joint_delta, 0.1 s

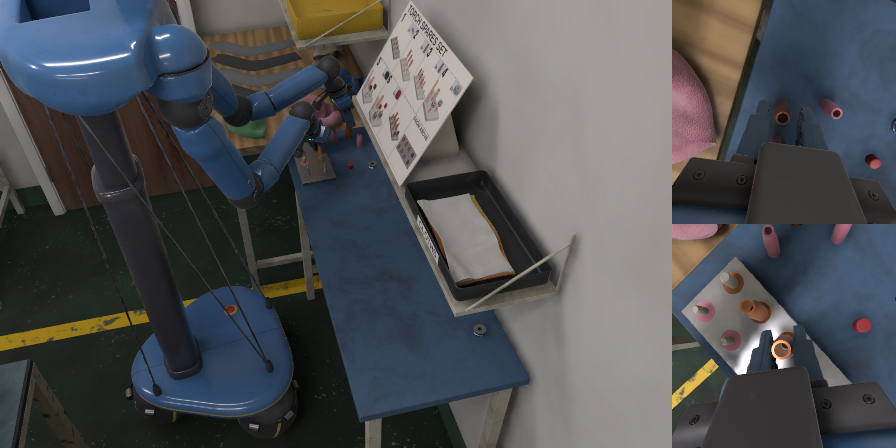R joints -42 16 90 4 -76 -8, 487 170 65, 33 39 -86, 77 -64 0, 22. L joints 6 22 85 1 -91 -3, 625 273 66, 28 1 -96, 5 -100 0, 32. Torso joints 702. Base. Camera 18 -1366 1196, 23 70 -68, 94 -35 -4

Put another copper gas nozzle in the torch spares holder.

R500500494500506500478 L501498493500508499500 B500500500
